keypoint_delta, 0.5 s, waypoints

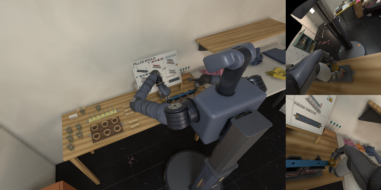R 378 941 941, 0 100 0, 11 0 99, 23, tips 13 28 124, 24 67 126, 6 66 125, -10 43 56, -22 42 51. L 94 940 830, 0 100 0, -69 0 72, 24, tips 14 -28 124, 24 -66 125, 6 -67 125, -10 -43 56, -22 -42 51. Base. Camera 1097, -6 72 69, 100 8 0

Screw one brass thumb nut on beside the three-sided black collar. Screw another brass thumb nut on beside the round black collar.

R500500499539500507461500489t500499500i500502500m500502500r500499501l501499501 L500500498483500460517500540t500500500i500498500m500498500r500501501l501501501
